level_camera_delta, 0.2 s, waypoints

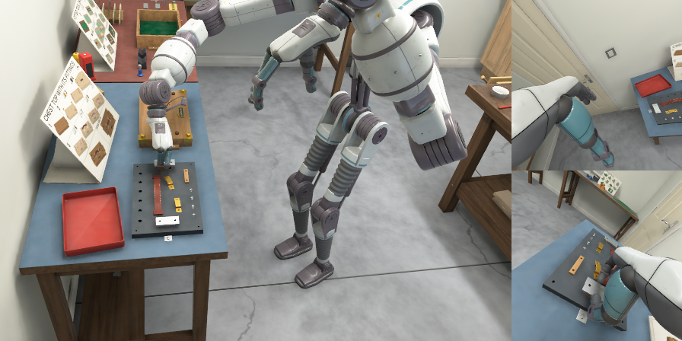R -220 1059 1269, 0 100 0, 20 0 -98, 14, tips 24 32 134, 26 80 135, 9 54 86. L 111 491 859, 0 100 0, 86 0 51, 119, tips 21 14 152, 30 -130 154, 6 -130 154. Base. Camera 1906, 6 64 77, 99 -10 0

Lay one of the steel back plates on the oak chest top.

R498462512500500500486t501512495i502489495m500500497 L501500500 B500500500
